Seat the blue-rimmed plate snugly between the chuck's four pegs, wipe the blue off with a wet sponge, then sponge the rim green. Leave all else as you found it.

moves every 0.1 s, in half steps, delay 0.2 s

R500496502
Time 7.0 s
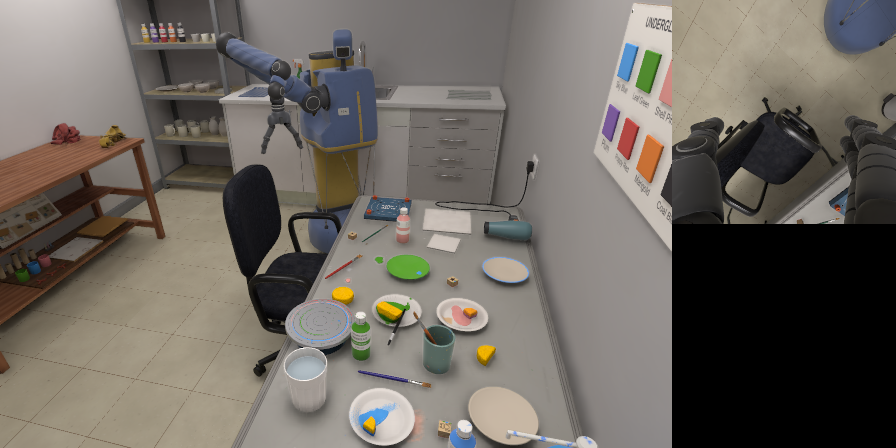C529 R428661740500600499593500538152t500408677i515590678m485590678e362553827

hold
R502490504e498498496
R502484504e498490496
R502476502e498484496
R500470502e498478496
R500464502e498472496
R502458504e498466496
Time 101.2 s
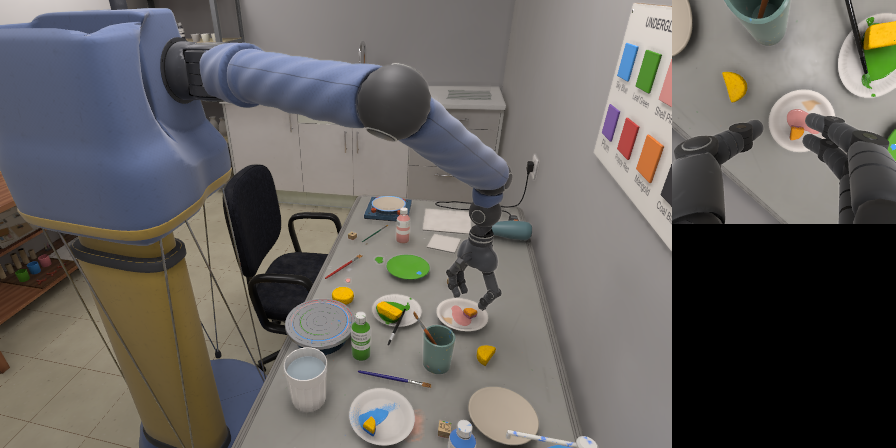C529 R588691481499600500443500582054t500461676i515537678m485537678e520540425

R514540412500490498500e504512502
R512540433500492498500e509520507
R506540459
R503522484498498498500
R500506498
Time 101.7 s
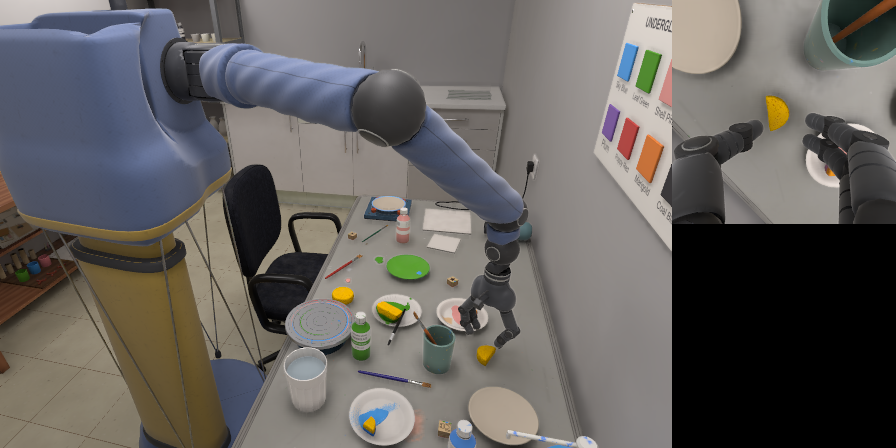C529 R592703459500600500436499576054t500461676i515537678m485537678e517542423

hold
R496496502500500500500
hold
hold
hold
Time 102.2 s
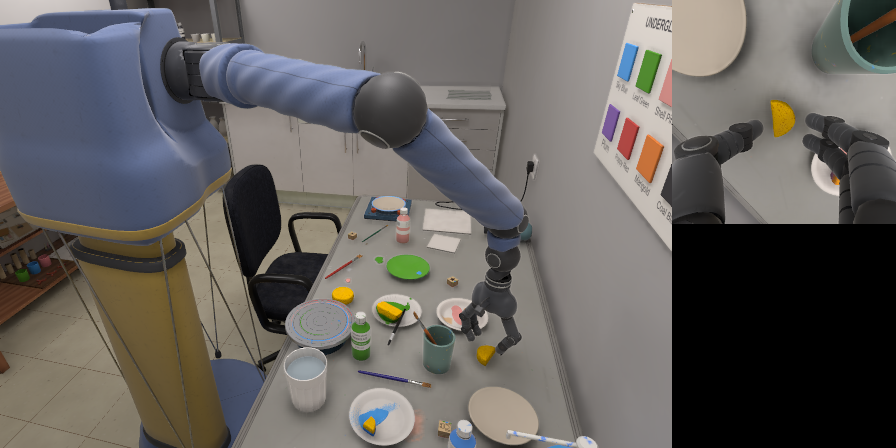C529 R592705457500600500435500576054t500461676i515537678m485537678e518543424

hold
hold
R500498504
R500500504
hold
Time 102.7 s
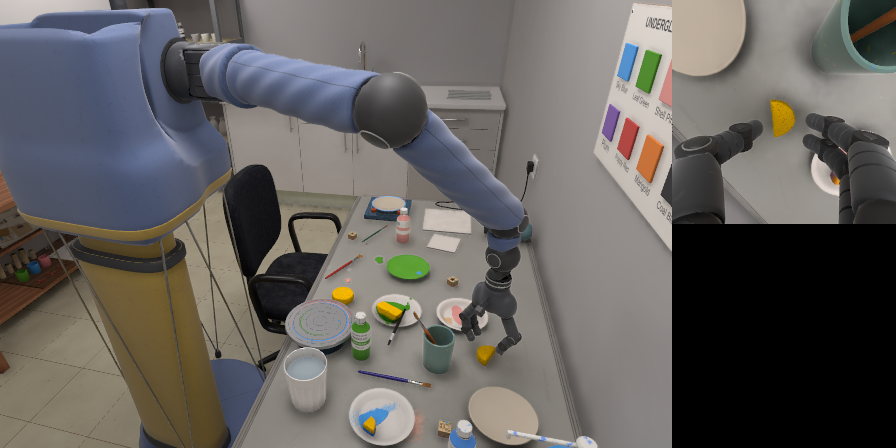C529 R593705457500600500435500576054t500461676i515537678m485537678e518543424

hold
hold
R494508501500488500500
R494520499500476500500
R496524498500478500500
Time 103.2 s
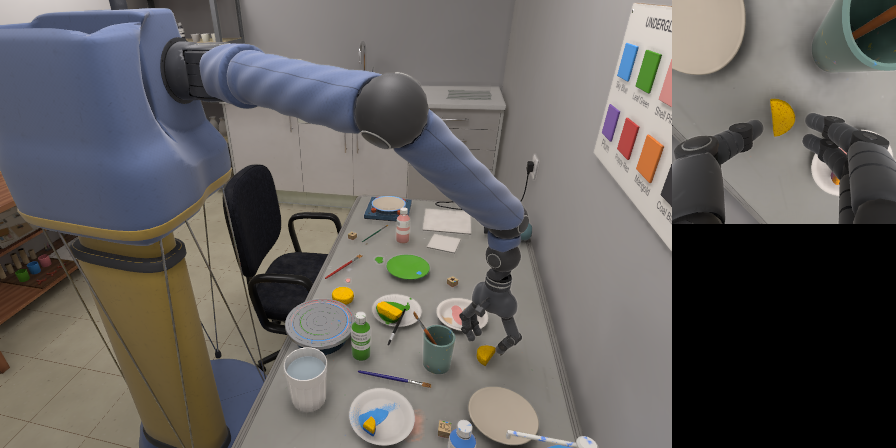C529 R593706458500600500434500575054t500461676i515537678m485537678e519543424

R496522500500488500500
R496522502
R498522500
R498520500e511528513
R498518500
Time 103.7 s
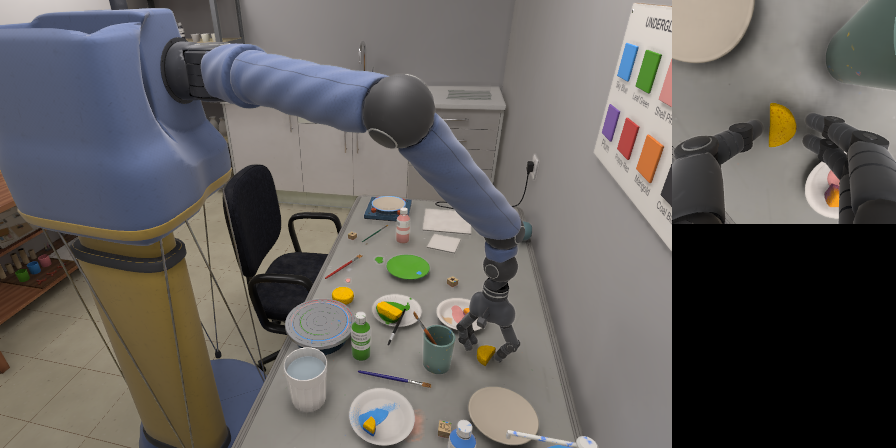C529 R592713457500600500425500566054t500461676i515537678m485537678e522544428

R498512502
hold
Rt500500501m500501501
hold
R498504502t500503501i500497501m500497501
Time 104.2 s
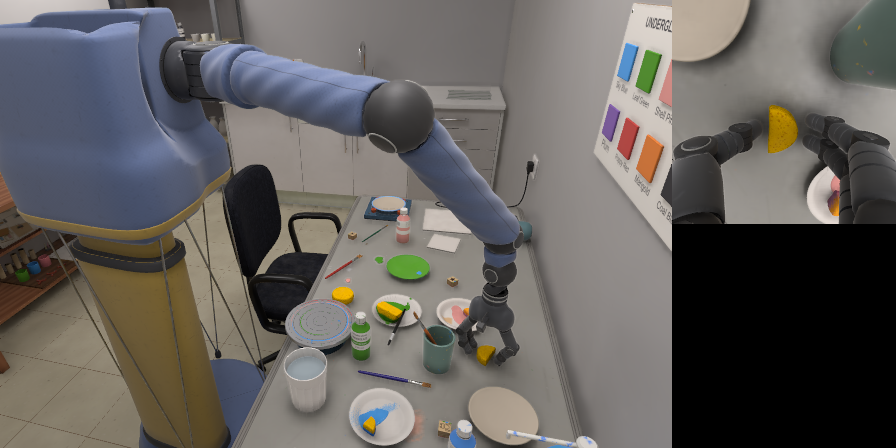C529 R592716457500600500425500566054t500461676i515537677m485537677e523547429

R498494502t500504500i500496500m500496500
R498484502t500505500i500495500
R498484502t500505499i500496499m500496499
Rt500515496i500489498m500489498
Rt500504499i500497500m500498500
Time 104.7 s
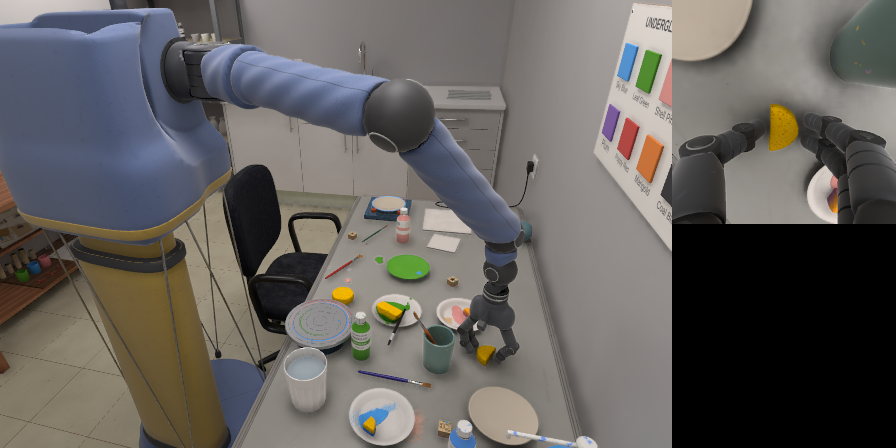C529 R593714457500600500425500566046t500465677i515534678m485534678e522546428

Rt500497501i500502501m500502501
R498496502t500492502
hold
Rt500498500
Rt500503500i500497500m500497500
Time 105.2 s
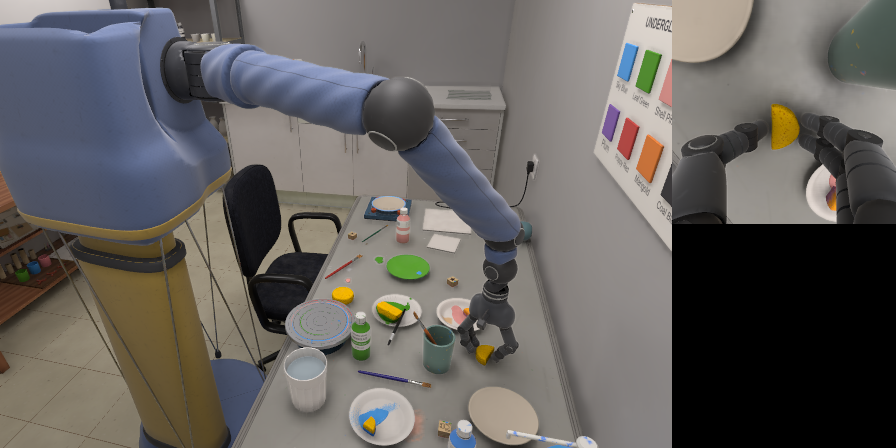C529 R592714457500600500425500566042t500467676i515531678m485532678e522546428

Rt500511500i500488500m500489500
Rt500511500i500488500m500488500
Ri500494500m500494500
Rt500509497i500493498m500493498
Rt500519493i500485495m500485495
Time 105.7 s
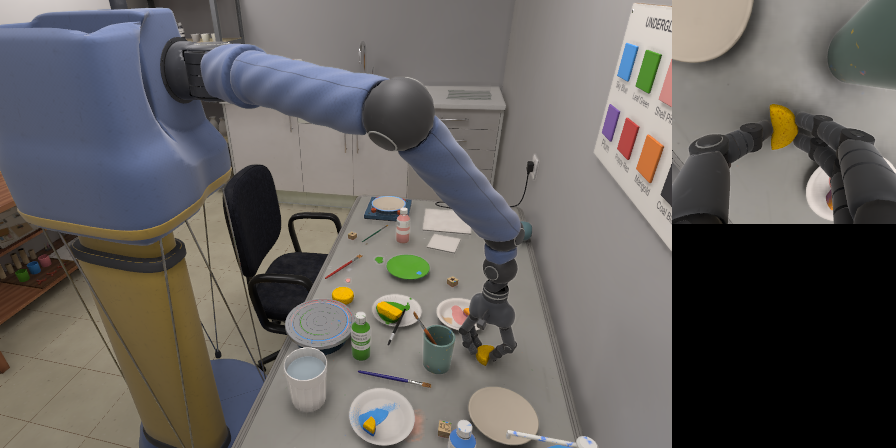C529 R592713457500600500425500566025t500475677i515523678m485523678e522546428

Rt500526488i500478491m500479492
Rt500522490
Rt500516493i500486495m500487495
Rt500511496i500489497m500490497
Rt500508497i500491497m500492497
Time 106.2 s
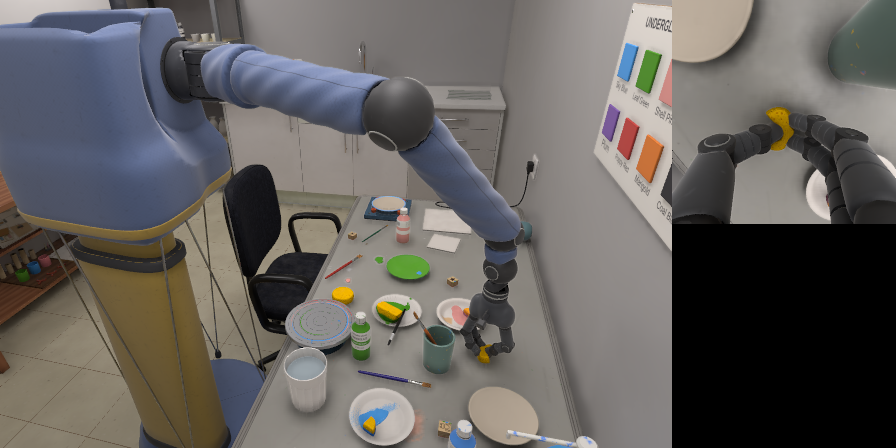C529 R592714457500600500425500566003t500488672i515514675m485513675e522546428

Rt500507498i500492498m500493498
Rt500504499i500495499m500495499
Rt500502500i500497500m500497500
Rt500502500i500497499m500498500
Rt500501500i500498499m500498500
